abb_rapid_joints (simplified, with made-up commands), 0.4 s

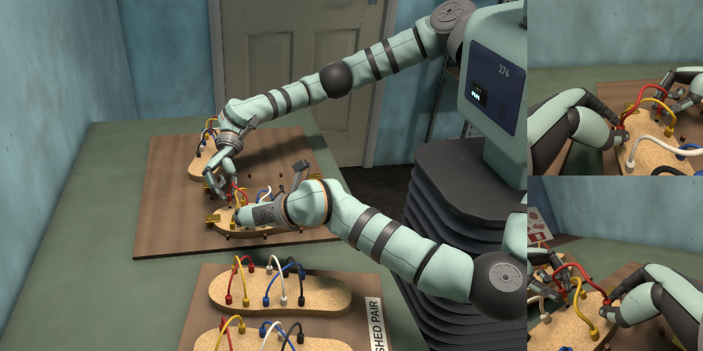R joints 63 26 -42 52 119 -54 14, 636 -17 62, -29 72 -63, 92 38 1, 1, tips 15 29 104, 15 48 106, 5 38 53. L joints 50 41 -45 94 50 -49 98, 603 66 64, 11 -71 -70, -98 -18 2, 0, tips 13 -31 104, 13 -49 105, 5 -37 54. Torso joints 221. Base. Camera 650 758 632, -10 -82 -56, -99 12 0
T_ROB_R: MoveAbsJ [63.3,26.3,-41.7,51.6,118.5,-54.3,14.1], v10, fine, tool0;
T_ROB_R: g_MoveTo 0.7;
T_ROB_R: Set_thumb [14.8,29.4,104.0];
T_ROB_R: Set_index [14.9,47.8,105.6];
T_ROB_R: Set_middle [5.3,37.6,52.6];
T_ROB_L: MoveAbsJ [50.0,40.9,-45.3,94.0,50.1,-49.0,97.7], v10, fine, tool0;
T_ROB_L: g_MoveTo 0.0;
T_ROB_L: Set_thumb [12.8,-31.0,104.4];
T_ROB_L: Set_index [13.2,-49.3,104.9];
T_ROB_L: Set_middle [5.4,-37.2,53.8];
Set_torso [220.8];
Set_base [0.0,0.0,0.0];

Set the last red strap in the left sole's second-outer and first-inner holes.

T_ROB_R: MoveAbsJ [62.9,25.4,-41.0,50.0,118.7,-54.0,12.2], v20, fine, tool0;
T_ROB_R: g_MoveTo 0.0;
T_ROB_R: Set_thumb [15.6,42.3,99.3];
T_ROB_R: Set_index [16.2,33.2,99.6];
T_ROB_R: Set_middle [5.2,37.1,53.4];
T_ROB_L: MoveAbsJ [49.2,39.9,-45.1,93.6,48.2,-48.8,98.3], v20, fine, tool0;
T_ROB_L: Set_thumb [14.7,-44.4,99.4];
T_ROB_L: Set_index [15.2,-36.5,100.1];
T_ROB_L: Set_middle [5.4,-37.2,53.6];
